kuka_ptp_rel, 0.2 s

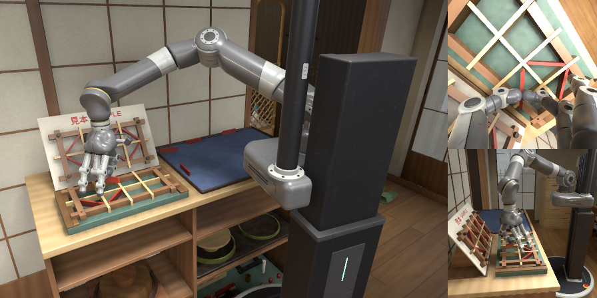R joints -29 64 53 76 -71 75 -82, 398 567 883, -4 1 -100, -84 55 4, 0, tips 0 -13 158, 30 96 176, 0 9 161, -30 96 176. Torso joints 777. Base. Camera -650 575 1432, 84 -36 -41, -38 -93 3

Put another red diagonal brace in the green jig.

PTP_REL {A1 -0.70, A2 1.04, A3 -0.48, A4 -0.89, A5 -0.25, A6 -0.43, A7 0.18}
